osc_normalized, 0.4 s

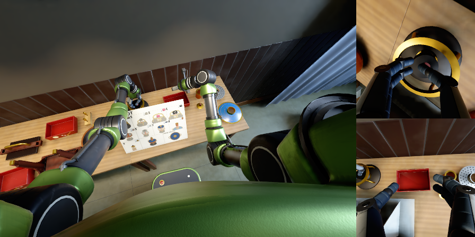R 622 -151 243, 57 7 -82, 12 -99 0, 71, tips 0 -45 145, 12 44 146, -12 44 146. L 677 181 66, -16 28 -94, 46 -83 -33, 8, tips 0 13 145, 12 -12 146, -12 -12 146. Base. Camera 96 -14 907, 43 -10 -90, -22 -98 0

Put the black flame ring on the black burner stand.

[0.000, 0.000, 0.000, 0.000, 0.000, 0.000, -0.15, 0.000, 0.000, 0.000, 0.000, 0.000, 0.000, 0.000, 0.000, 0.000, -0.006, 0.008, -0.032, 0.000, 0.000, 0.000, 1.00, 0.000, 0.000, 0.000, 0.000, 0.000, 0.000, 0.000, 0.000, 0.000, 0.000, 0.000, 0.000]
